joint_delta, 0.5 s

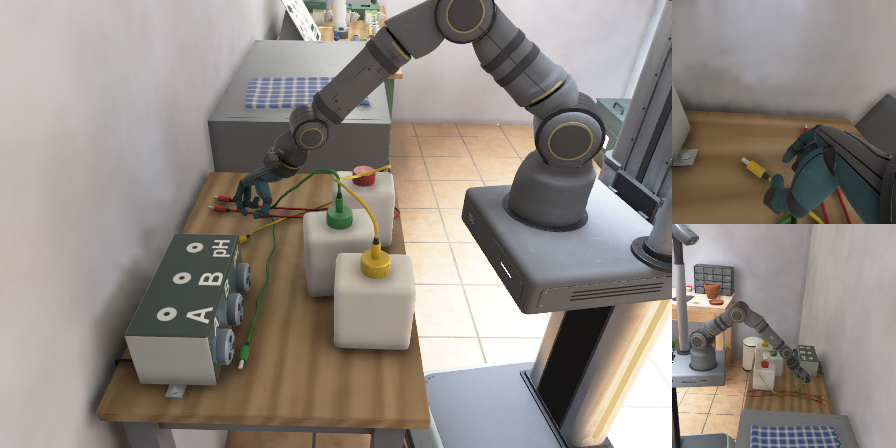R joints 25 41 12 95 -26 10 62, 599 -113 46, 20 39 -90, 68 -72 -16, 10, tips 15 23 91, 15 56 92, 5 37 62. Torso joints 528. Base. Camera 563 714 591, -13 -81 -57, -99 15 1

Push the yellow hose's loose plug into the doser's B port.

R449562453466501465523501t500500500i499500500m500500500 B500500500
